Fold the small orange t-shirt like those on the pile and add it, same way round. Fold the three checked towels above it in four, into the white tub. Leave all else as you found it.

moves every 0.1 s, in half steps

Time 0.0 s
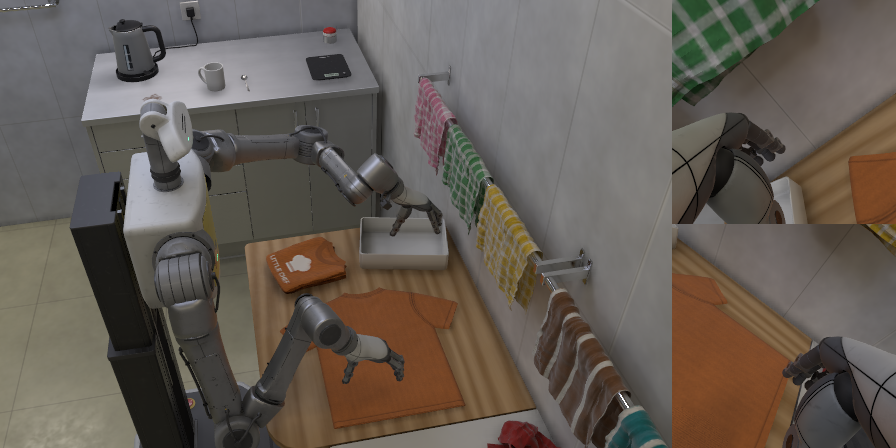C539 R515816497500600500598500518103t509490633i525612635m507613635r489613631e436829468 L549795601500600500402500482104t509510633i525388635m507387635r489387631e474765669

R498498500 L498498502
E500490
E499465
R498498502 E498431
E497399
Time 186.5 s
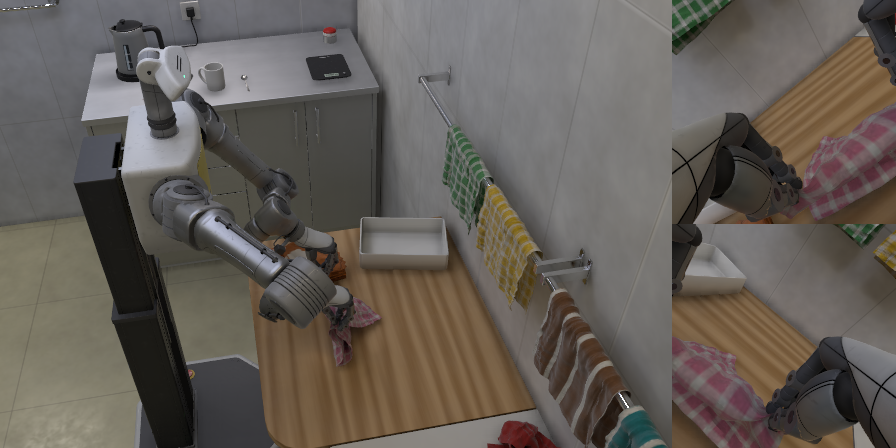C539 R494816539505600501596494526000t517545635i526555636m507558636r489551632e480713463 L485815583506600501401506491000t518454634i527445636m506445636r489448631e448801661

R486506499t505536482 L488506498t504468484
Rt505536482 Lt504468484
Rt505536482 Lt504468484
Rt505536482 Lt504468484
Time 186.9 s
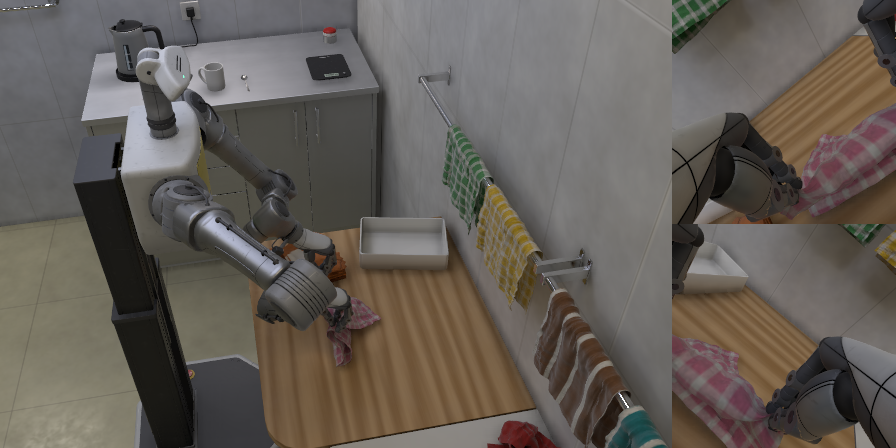C539 R493816538505600501596495527000t517545635i526555636m507558636r489551632e480714463 L484816583505600501401505491000t518454634i527445636m506445636r489448631e447801661

Rt505536482 Lt504468484
Rt505536482 Lt504468484
R498500502t505536482 L500500502500502500500t504468484
Rt505536482e495508495 L504500501500504500500t504468484
R500502502498498500500t505536482 L510502502500508502500t504468484
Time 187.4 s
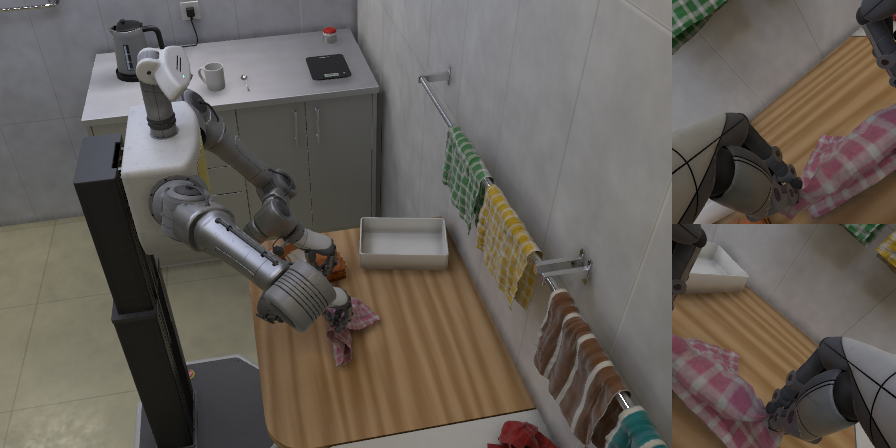C539 R493816539505600501596495527000t517545635i526555636m507558636r489551632e480715462 L485817583505600501400505493000t518454634i527445636m506445636r489448631e447801662

R500502500498498502500t505536482e491508492 L518504501500514502500t504468484
R502504502500498502500t505536482e490508488 L526506501500518502500t504468484
R504504503500496502500t505536482e492504490 L531508500500522502500t504468484
R504506503500496502500t505536482e497502495 L531510500499524504500t504468484
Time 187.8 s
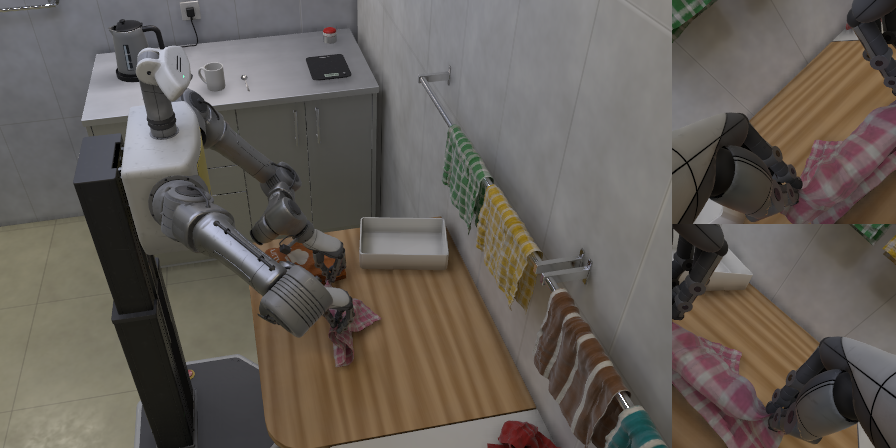C539 R494818539503600500596497529000t517545635i526555636m507558636r489551632e478717461 L490818583503600501400503504000t518454634i527445636m506445636r489448631e450798666

R502506502499496504500t505536482e493506495 L531510498499524504500t504468484
R502506502t505536482e493508493 L531510498497524504500t504469484e519474528
R502506502500496502500t505536482e495508495 L529512497498524502500t504469484e519474528
R502508502500496502500t505536482e496508497 L527512497498524502500t504469484
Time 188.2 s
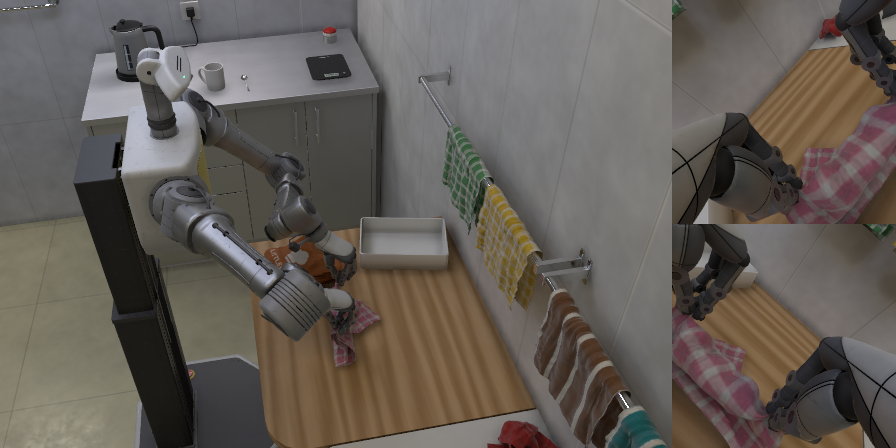C539 R495820539501600500595499532000t518545635i526555636m507558636r489551632e477718460 L497821582500600500403500524000t518453634i527445636m506444636r489448631e454793672

R502508502500496502500t505536482e493512495 L527514495500524502500t504469484
R502506502t505536482e494512497 L528514493500524500500t504469484
R502506502500496500500t505536482e496510497 L528518493498524500500t504469484
R499508504t505536482e497514495 L526518491498524500500t504469484
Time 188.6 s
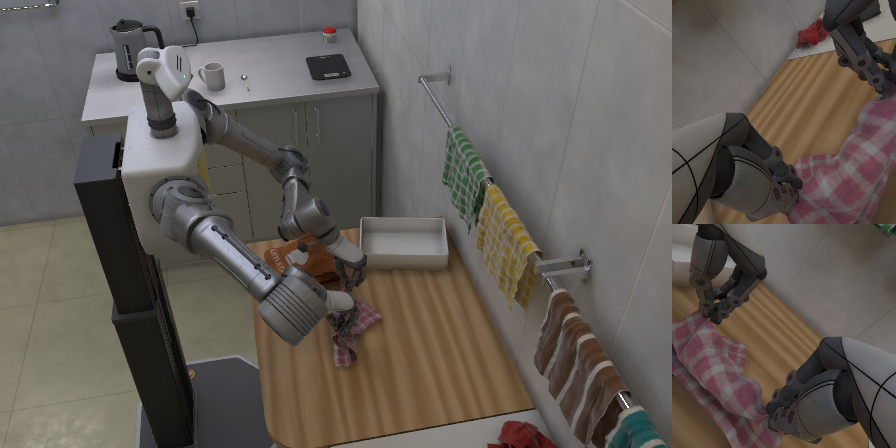C539 R496821539500600500594500534000t518545635i526555636m507558636r489551632e476720459 L504825580499600500409499540000t518453634i527445636m506444636r489448631e457788675

R499508504500496500500t505536482e493516493 L526520491498524500500t504469484
R500508502t505536482 L524522490498524500500t504469484
R502506502500496498500t505536482 L524520490498524498500t504469484
R502508502t505536482 L522522490498524498500t504469484
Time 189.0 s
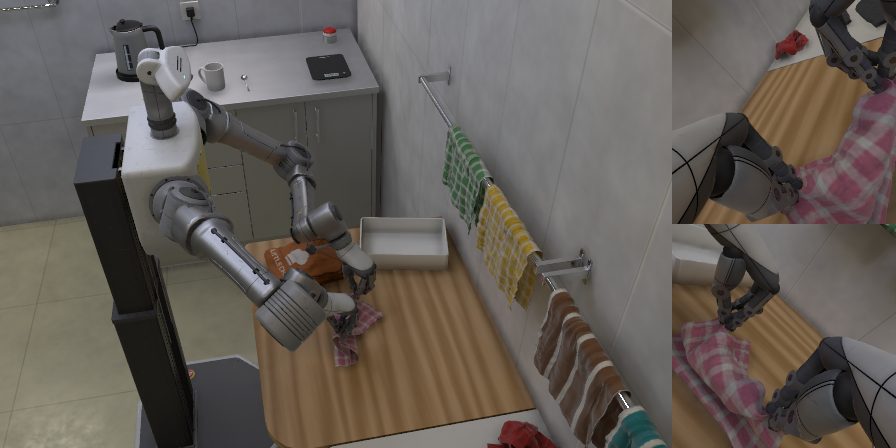C539 R496823539500600500593500536000t518545635i526555636m507558636r489551632e475723458 L509829578500600500416500554000t518453634i527445636m506444636r489448631e460785676

R501508504500496500500t505536482 L518522489498524500500t504469484
R501508504500496500500t505536482 L516522489500522500500t504469484
R501508504500496500500t505536482 L514524488500520500500t504469484
R502510502500496500500t505536482 L512526488498520500500t504469484
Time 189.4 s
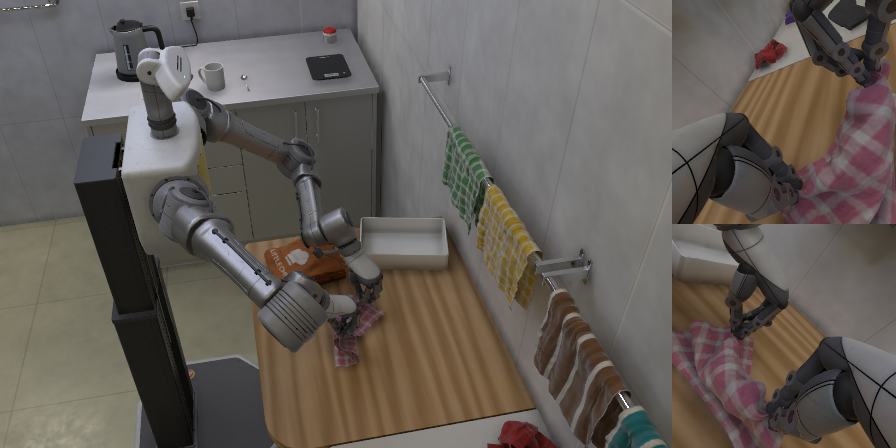C539 R497826540500600500592500539000t518545635i526555636m507558636r489551632e476724458 L513835575500600500427500568000t518453634i527445636m506444636r489448631e463782675

R502510502500496500500t505536482 L512526488498520500500t504469484
R500510502500494500500t505536482 L510526490500518500500t504469484
R500510502t505536482 L508526489500516500500t504469484
R502508502500496500500t505536482 L504522491498514500500t504469484
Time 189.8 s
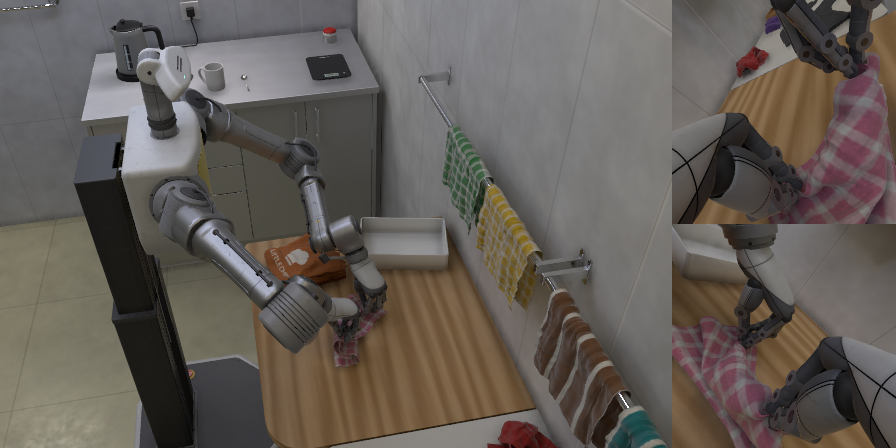C539 R498828540500600500591500542000t518545635i526556636m507558636r489551632e476725459 L516841572499600500436499577000t518453634i527445636m506444636r489448631e465781673

R500504502t505535482 L503514492498510498500t504469484
R500502502t505535482 L500508498t504469484
R498500502t505535482 L498504500500502500500t504469484
Rt505535482 Lt504469484
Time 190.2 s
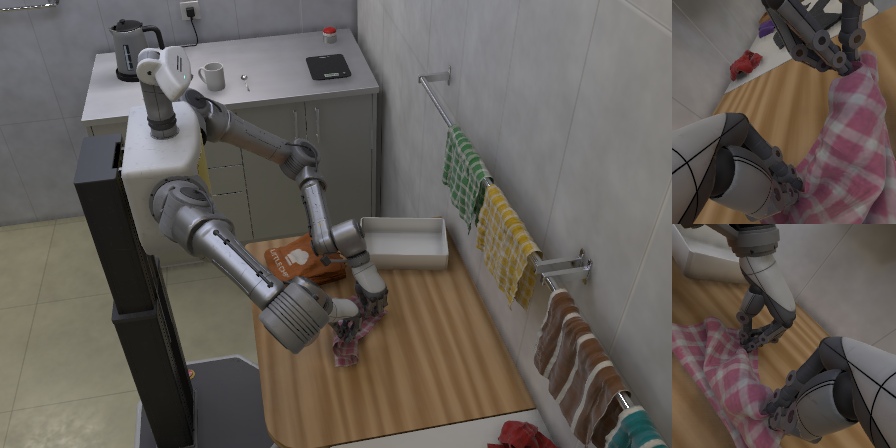C539 R498829540500600500590500543000t518545635i526556636m507558636r489551632e476726459 L516843571500600500439500579000t518453634i527445636m506444636r489448631e466781672

Rt505535482 Lt504469484
Rt505535482 Lt504469484
Rt505535482 Lt504469484
Rt505535482 Lt504469484
Rt505535482 Lt504469484
Rt505535482 L498500502t504469484
Rt505535482 L498502502t504469484
Rt505535482 L498504502t504469484
Rt505535482 L498506502t504469484
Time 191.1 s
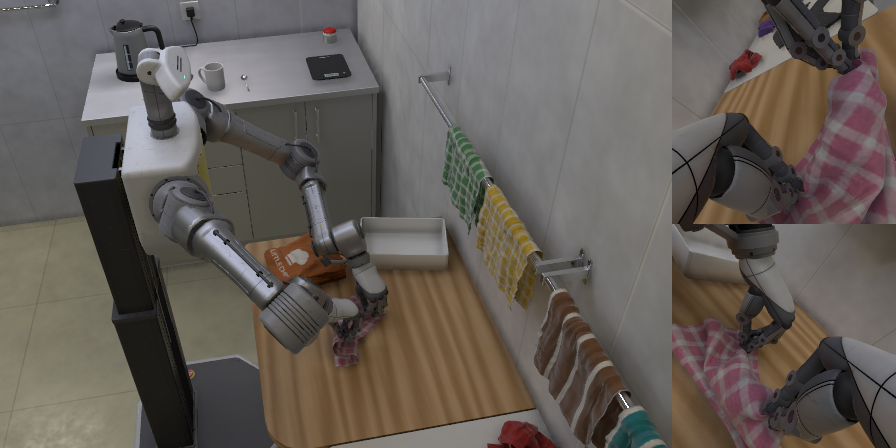C539 R498829540500600500590500543000t518545635i526556636m507558636r489551632e476726459 L516844571500600500439500579000t518453634i527445636m506444636r489448631e466781671

Rt505535482 L498506502t504469484
Rt505535482 L498506502t504469484
Rt505535482 L498506502t504469484
Rt505535482 L498506502t504469484
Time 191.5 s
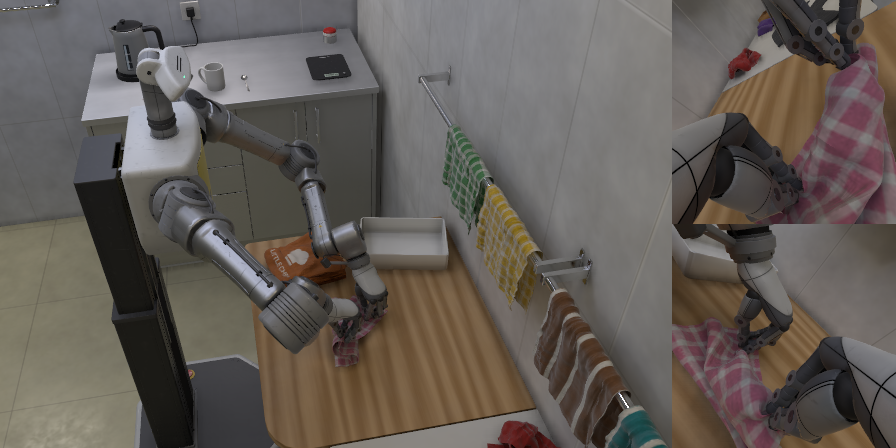C539 R498829540500600500590500543000t518545635i526556636m507558636r489551632e476726459 L516845571500600500439500579000t518453634i527445636m506445636r489448631e465782671

Rt505535482 L498504500t504469484
Rt505535482 L498504500t504469484
Rt505535482 L498504502t504469484
Rt505535482 L498504502t504469484
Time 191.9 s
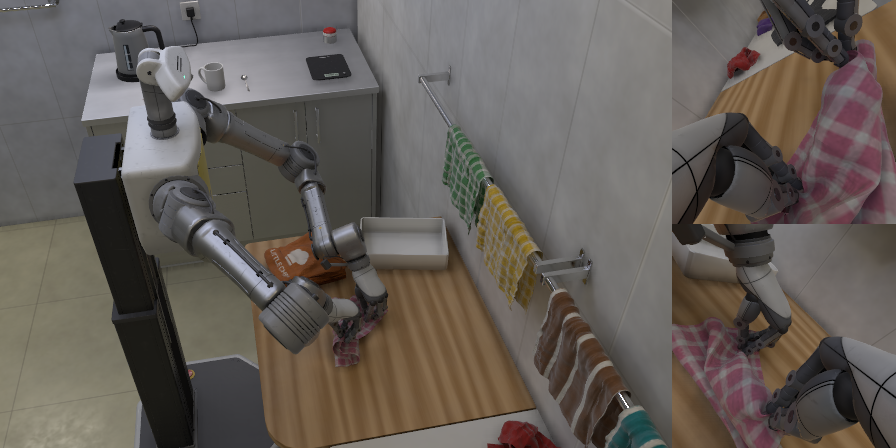C539 R498829540500600500590500543000t518545635i526556636m507558636r489551632e476726459 L516847571500600500439500579000t518453634i527445636m506445636r489448631e465782671

Rt505535482 L498506502t504469484
Rt505535482 L498508502t504469484
Rt505535482 Lt504469484
Rt505535482 Lt504469484
Rt505535482 Lt504469484
Rt505535482 Lt504469484
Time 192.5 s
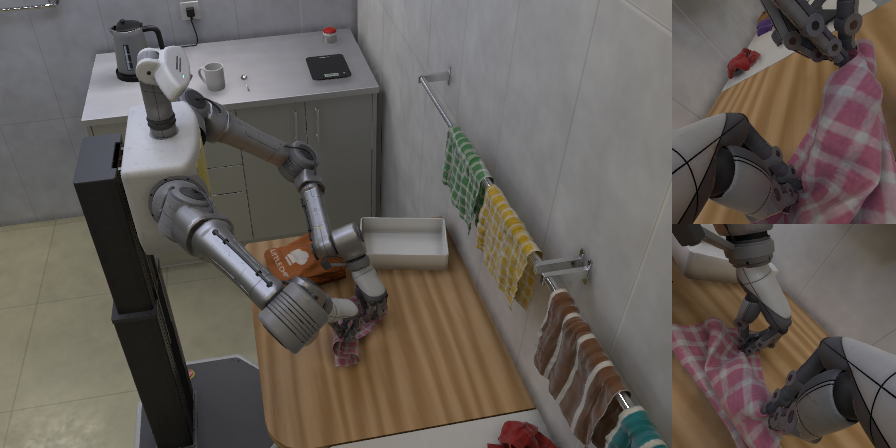C539 R498829540500600500590500543000t518545635i526556636m507558636r489551632e476726459 L516847571500600500439500579000t518453634i527445636m506445636r489448631e465782671

Rt505535482 Lt504469484
Rt505535482 L500508500t502477489i495515494m500506496r500496500
Rt505535482 L502508498t499498497i499495500m500493499r500485501
Rt505535482 L503508496t497517500i499484500m500481501r500481500
Rt505535482 L503506494t496521500i498481500m500484500r500481500
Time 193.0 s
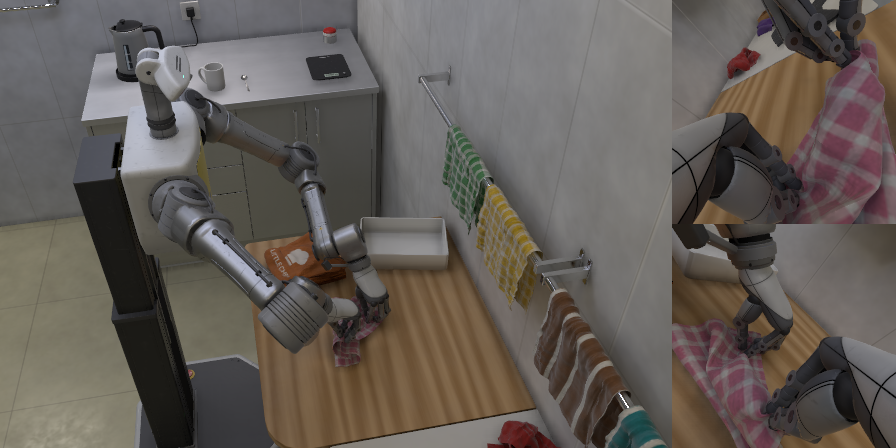C539 R498829540500600500590500543000t518545635i526556636m507558636r489551632e476726459 L517847570500600500439500579001t517457633i526444636m507437635r489436632e465782670

Rt505535482 L503506494t496522501i499478499m500485500
Rt505535482 L503506494t497516500i498479498m500488500r500494500
Rt505535482 L503506496t498513500i498483498m500490500
Rt505535482 L503504496t498511501i498488499m500492501
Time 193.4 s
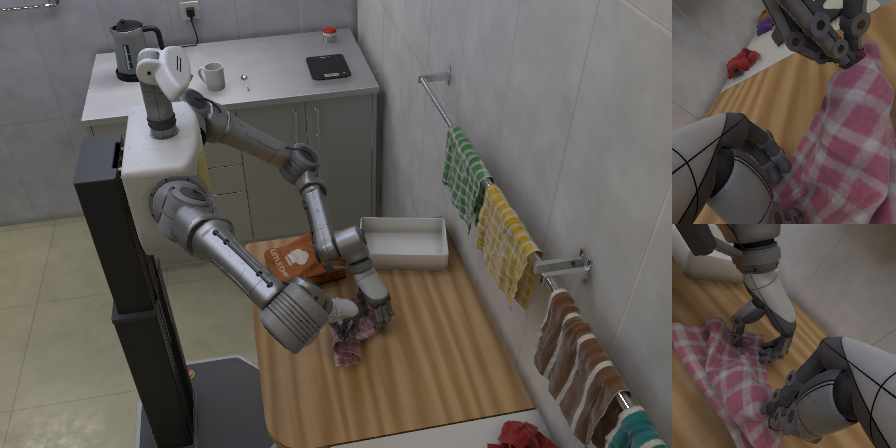C539 R498829540500600500590500543000t518545635i526556636m507558636r489551632e476726459 L518847569500600500439500579037t515475633i524420633m507424634r488424632e466782668

Rt505535482 L502504498t500500501i500496501m500497501r500502500
Rt505535482 L502506498t501486499i501508502m500503501
Rt505535482 L502506498t503473494i501517499m500507499
Rt505535482 Lt504465489i500521497m500510498
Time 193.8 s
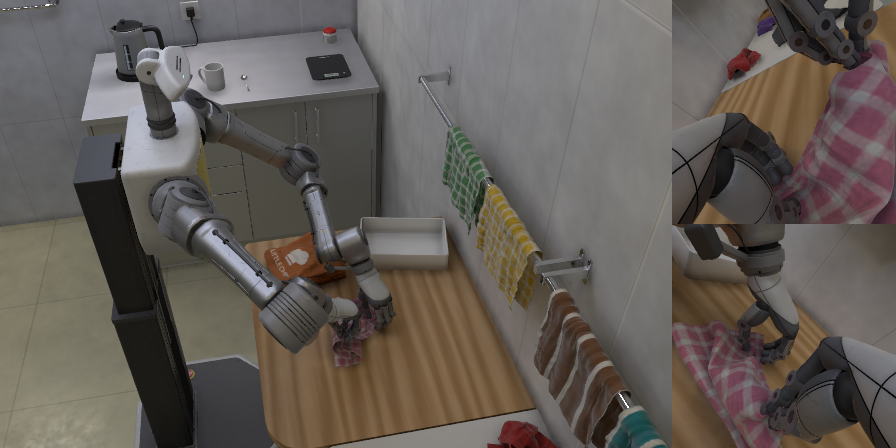C539 R498829540500600500590500543000t518545635i526556636m507558636r489551632e476726459 L519847568500600500439500579017t517459630i524427634m507427634r489426632e466782667

Rt505535482 Lt502478492i499514497r500501500
Rt505535482 Lt499496500i500505500m500504500r500503500
Rt505535482 Lt497506504i500499501m500500501r500505500
Rt505535482 Lt497510505i501498502m500499502r500505500
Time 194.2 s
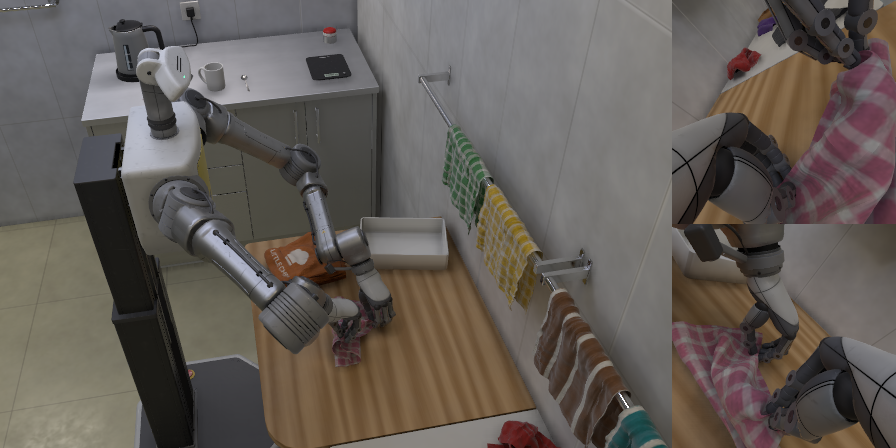C539 R498829540500600500590500543000t518545635i526556636m507558636r489551632e476726459 L519847568500600500439500579003t519452629i524433633m507432633r489430632e466782667

Rt505535482 Lt497509504i501497502r500504500
Rt505535482 Lt498507503r500503500
Rt505535482 Lt498505502i500496501m500500501
Rt505535482 Li500497501r500502500
Rt505535482
Rt505535482 Lt499505502i501497501
Rt505535482
Rt505535482
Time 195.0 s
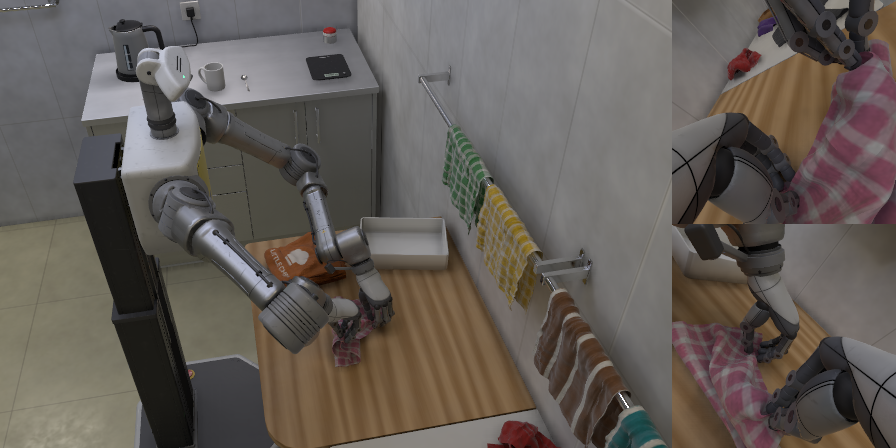C539 R498829540500600500590500543000t518545635i526556636m507558636r489551632e476726459 L519847567500600500439500579010t517458633i525432634m507433634r489435632e466782667

Rt505535482 Lr500501500
Rt505535482 Lt499506501i500497501m500499501r500500499
Rt505535482 L495504503t498511502i500494501m500495501r500495500
Rt505535482 L495502503t497517502i500491501m500490501r500490500
Rt505535482 L495498503t497518501i500490501m500488501r500486500
Rt505535482 L497494504t497516501i500492501m500490501
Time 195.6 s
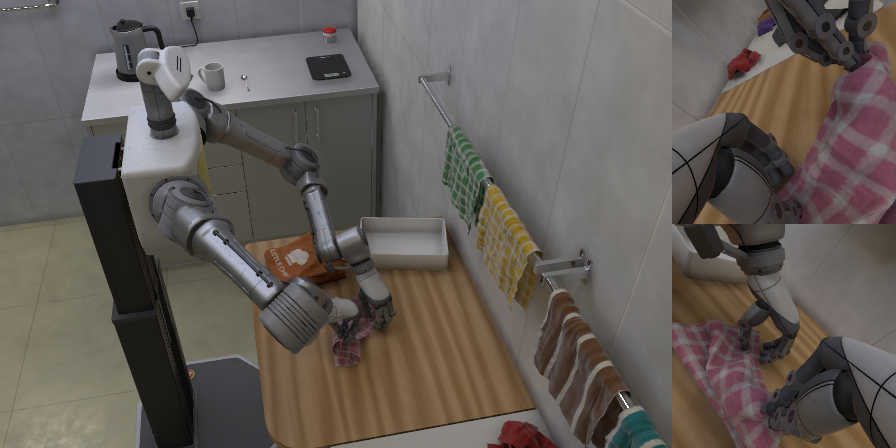C539 R498829540500600500590500543000t518545635i526556636m507558636r489551632e476726459 L519847568500600500439500579031t515470634i525423635m507424635r489425631e466782667

Rt505535482 L497488504t498512500m500496500
Rt505535482 L498484502t499507500i500499500
Rt505535482 L496482501t500501500
R498498502t505535482 L498482502t500497500
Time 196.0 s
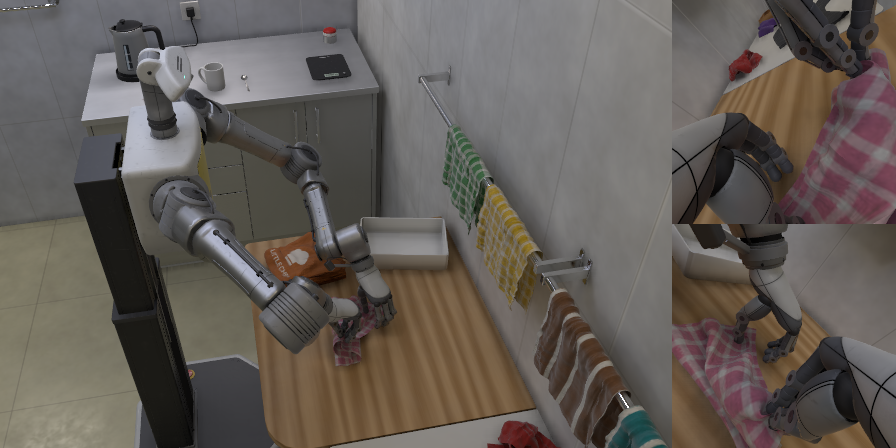C539 R498829540500600500590500543000t518545635i526556636m507558636r489551632e476726459 L519844568500600500439500579046t513482634i525420636m507420635r489420631e467781668

Rt505535482 L498484502
Rt505535482 L498484502
Rt505535482 L497484504
Rt505535482 L499484504
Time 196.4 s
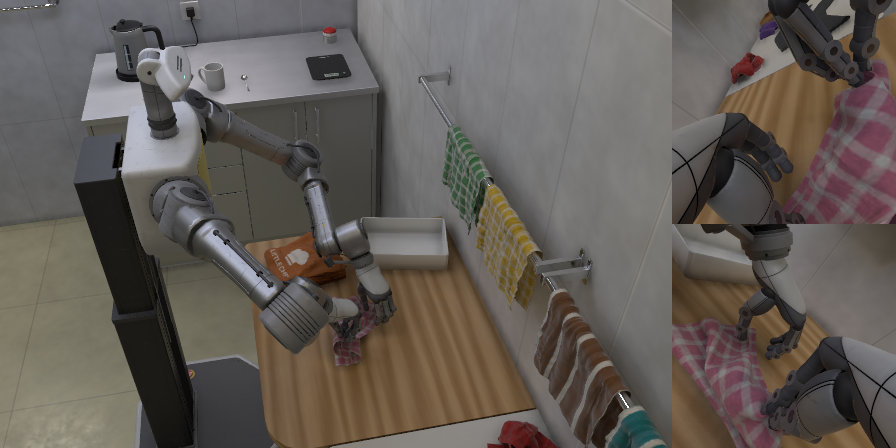C539 R498829540500600500590500543000t518545635i526556636m507558636r489551632e476726459 L519842568500600500439500579043t514479634i525420636m507420635r489420631e468779669

Rt505535482 L497484504
Rt505535482 L498486502
Rt505535482 L498490502
Rt505535482 L498494502
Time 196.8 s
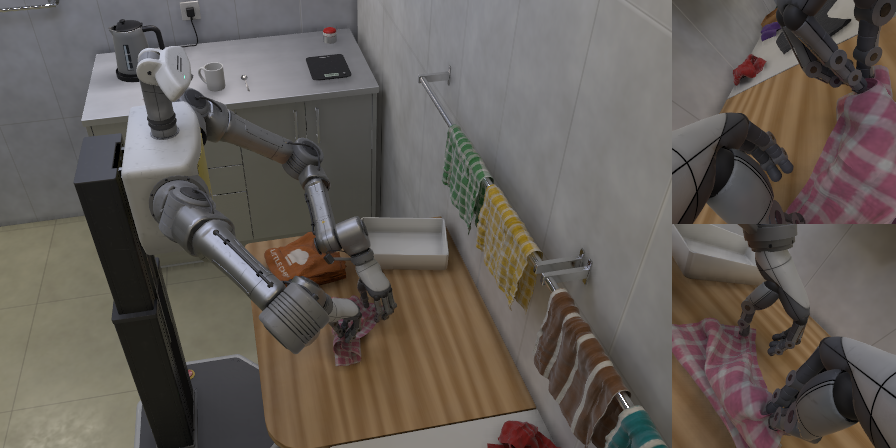C539 R498829540500600500590500543000t518545635i526556636m507558636r489551632e476726459 L519839568500600500439500579043t514479634i525420636m507420635r489420631e468778669

Rt505535482
Rt505535482
Rt505535482
Rt505535482
Rt505535482 L498496502
R502498502t505535482 L497492506
R506498503t505535482 L494488513500498500500
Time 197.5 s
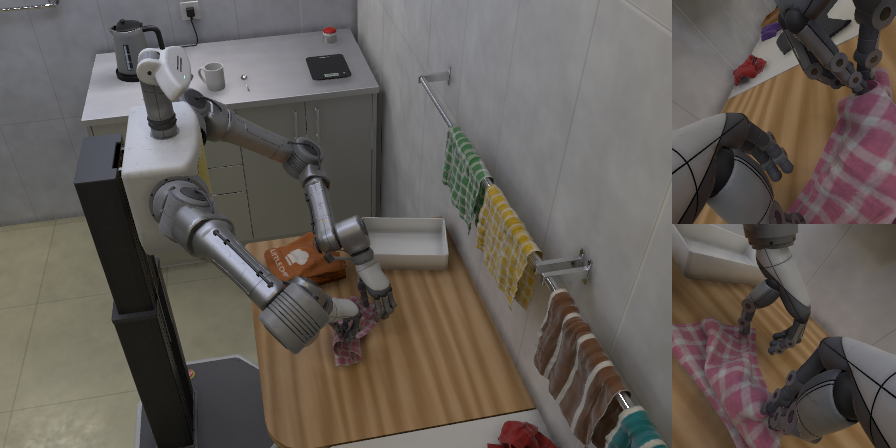C539 R498829540500600500590500543000t518545635i526556636m507558636r489551632e476726459 L519838569500600500439500579043t514479634i525420636m507420635r489420631e468778670

R511498504498502500500t505535482 L492484519500496500500
R516498503t505535482 L492480523500496500500
R520496504500504500500t505535482 L491476527500496498500
R522496504t505535482 L489474528500494500500
